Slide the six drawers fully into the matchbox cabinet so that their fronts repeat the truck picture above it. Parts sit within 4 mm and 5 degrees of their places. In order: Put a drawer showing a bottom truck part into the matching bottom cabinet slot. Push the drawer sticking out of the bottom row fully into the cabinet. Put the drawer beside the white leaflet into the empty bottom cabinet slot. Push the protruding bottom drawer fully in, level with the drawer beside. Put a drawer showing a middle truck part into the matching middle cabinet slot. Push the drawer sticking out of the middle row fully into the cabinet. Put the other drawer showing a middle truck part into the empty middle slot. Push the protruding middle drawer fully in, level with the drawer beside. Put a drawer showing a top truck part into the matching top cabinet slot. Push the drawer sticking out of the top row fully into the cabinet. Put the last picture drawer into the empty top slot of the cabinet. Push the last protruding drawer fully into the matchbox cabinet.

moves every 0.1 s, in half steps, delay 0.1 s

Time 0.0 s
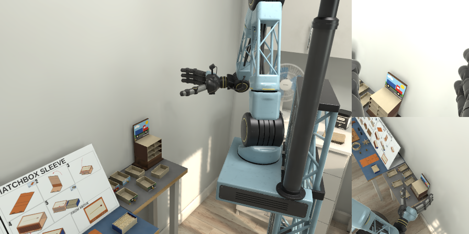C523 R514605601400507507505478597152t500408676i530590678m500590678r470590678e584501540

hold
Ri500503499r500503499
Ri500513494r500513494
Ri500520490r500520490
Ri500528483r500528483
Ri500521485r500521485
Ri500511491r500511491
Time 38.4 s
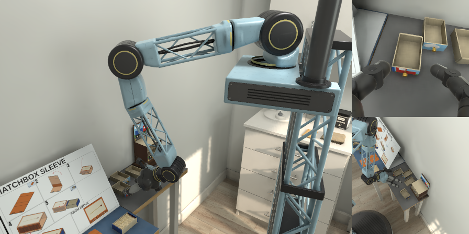C523 R454702527433560544549492587063t500456676i530625657m500543678r470624657e461552496

R492510496501512502500
R486520501501514502500
R480528510501512502500
R483532511
R488528507t500502500m500498500
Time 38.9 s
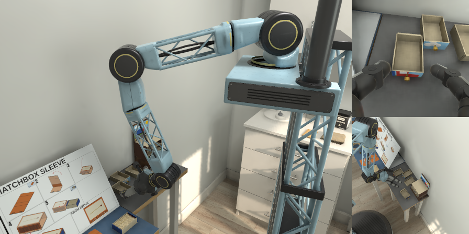C523 R450708528436559550557492582063t500456676i530625657m500542678r470624657e462557497

R494516502t500505500m500495500
R498506501
Rt500505500m500495500
Rt500505500m500495500
Rt500505500m500495500
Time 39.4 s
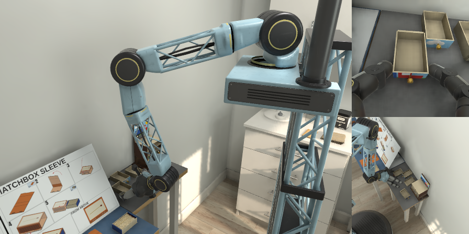C523 R450710528436559550557492582052t500462676i530625657m500537678r470624657e463559497

Rt500502499i500499501m500497499
R503498498t500504499i500495505m500493498r500495504
R514490489i500493506m500492498r500493506
R529478482t500505499i500493506r500492506e498490484
R547468488i500492506r500492506e498488484
R562464505i500492506r500492506e498488497
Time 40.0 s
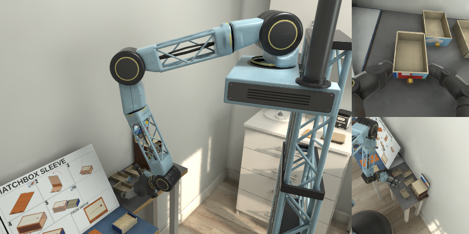C523 R454706526436559550556492582050t500462676i530618663m500536678r470617663e462557495

R568468538500502500500i500492506r500492505e499496518
R568476566i500492505r500492505e501506537
R568480579501502502500i500495503r500492505e502512542
R567480582501502502500r500492504e503514543
R567480582501504502500i500496502r500494503e506518546
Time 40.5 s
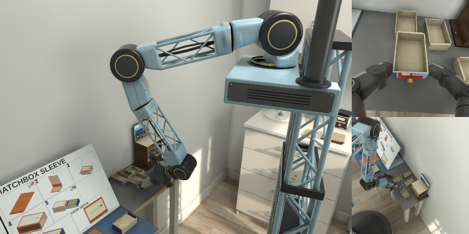C523 R472699540437559550558492581050t500462676i530607671m500536678r470605671e462557504

R568480584e507518551
R567480582e507516551
R567480582500502500500i500496502e511520550
R567480582e511520550
R564480582501504502500e514524550
